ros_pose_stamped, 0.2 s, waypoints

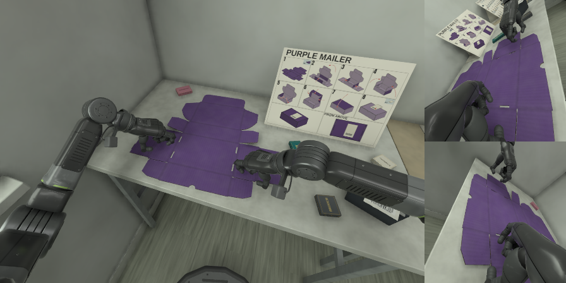R 422 -99 20, 4 5 -100, 59 80 7, 30, tips 16 16 107, 16 78 108, 6 44 75, -10 40 66, -21 39 60. L 511 209 50, 4 -8 -100, -37 93 -9, 30, tips 16 -16 107, 16 -78 107, 6 -44 74, -10 -40 66, -21 -39 59. Base. Head 3 44. Camera 109 5 544, 67 4 -74, 5 -100 0
right_pose: {position: {x: 0.4217, y: -0.0989, z: 0.0204}, orientation: {x: 0.314, y: 0.949, z: 0.032, w: 0.010}}
right_gripper: {position: 0.0296}
right_thumb: {thumb_x: 0.0156, thumb_y: 0.0162, thumb_z: 0.1068}
right_index: {index_x: 0.0160, index_y: 0.0781, index_z: 0.1078}
right_middle: {middle_x: 0.0063, middle_y: 0.0435, middle_z: 0.0745}
right_ring: {ring_x: -0.0098, ring_y: 0.0399, ring_z: 0.0663}
right_little: {little_x: -0.0213, little_y: 0.0392, little_z: 0.0598}
left_pose: {position: {x: 0.5113, y: 0.2093, z: 0.0497}, orientation: {x: -0.188, y: 0.981, z: -0.042, w: 0.012}}
left_gripper: {position: 0.0298}
left_thumb: {thumb_x: 0.0156, thumb_y: -0.0159, thumb_z: 0.1069}
left_index: {index_x: 0.0162, index_y: -0.0775, index_z: 0.1073}
left_middle: {middle_x: 0.0063, middle_y: -0.0437, middle_z: 0.0741}
left_ring: {ring_x: -0.0097, ring_y: -0.0400, ring_z: 0.0658}
left_little: {little_x: -0.0212, little_y: -0.0392, little_z: 0.0593}
base: {forward: 0.0000, left: 0.0000, turn_left: 0.000}
head: {pan: 0.052, tilt: 0.768}

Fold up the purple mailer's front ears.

right_pose: {position: {x: 0.4206, y: -0.1000, z: 0.0203}, orientation: {x: 0.313, y: 0.949, z: 0.032, w: 0.010}}
right_gripper: {position: 0.0297}
right_thumb: {thumb_x: 0.0165, thumb_y: 0.0157, thumb_z: 0.1066}
right_index: {index_x: 0.0161, index_y: 0.0788, index_z: 0.1081}
right_middle: {middle_x: 0.0063, middle_y: 0.0438, middle_z: 0.0749}
right_ring: {ring_x: -0.0106, ring_y: 0.0400, ring_z: 0.0659}
right_little: {little_x: -0.0209, little_y: 0.0392, little_z: 0.0590}
left_pose: {position: {x: 0.5122, y: 0.2054, z: 0.0455}, orientation: {x: -0.132, y: 0.991, z: -0.037, w: 0.005}}
left_gripper: {position: 0.0296}
left_thumb: {thumb_x: 0.0157, thumb_y: -0.0159, thumb_z: 0.1070}
left_index: {index_x: 0.0159, index_y: -0.0774, index_z: 0.1073}
left_middle: {middle_x: 0.0063, middle_y: -0.0441, middle_z: 0.0743}
left_ring: {ring_x: -0.0097, ring_y: -0.0401, ring_z: 0.0664}
left_little: {little_x: -0.0204, little_y: -0.0389, little_z: 0.0586}
